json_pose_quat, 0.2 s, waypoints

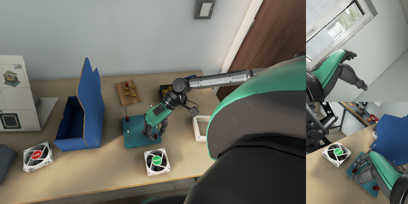R 301 -263 35, -13 6 -99, 25 97 2, 23, tips 15 28 124, 23 66 126, 7 66 125, -10 40 66, -22 39 59. L 406 436 742, 99 -7 15, -3 -96 -27, 96, tips 15 12 123, 21 -106 124, 4 -106 125, -13 -107 122, -28 -104 102. Base. Head -39 46. Camera 88 -51 568, 50 -44 -75, -63 -78 4
{"right": {"position": [0.301, -0.263, 0.035], "rotation": [0.071, -0.127, -0.989, -0.021], "gripper": 0.023, "thumb": [0.015, 0.028, 0.124], "index": [0.023, 0.066, 0.126], "middle": [0.007, 0.066, 0.125], "ring": [-0.010, 0.040, 0.066], "little": [-0.022, 0.039, 0.059]}, "left": {"position": [0.406, 0.436, 0.742], "rotation": [0.077, -0.644, 0.114, -0.753], "gripper": 0.096, "thumb": [0.015, 0.012, 0.123], "index": [0.021, -0.106, 0.124], "middle": [0.004, -0.106, 0.125], "ring": [-0.013, -0.107, 0.122], "little": [-0.028, -0.104, 0.102]}, "base": [0.000, 0.000, 0.000], "head": [-0.678, 0.799]}

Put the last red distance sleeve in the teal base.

{"right": {"position": [0.303, -0.263, 0.046], "rotation": [0.071, -0.131, -0.989, -0.022], "gripper": 0.024, "thumb": [0.015, 0.027, 0.125], "index": [0.023, 0.065, 0.126], "middle": [0.007, 0.066, 0.126], "little": [-0.021, 0.039, 0.059]}, "left": {"position": [0.407, 0.436, 0.742]}}
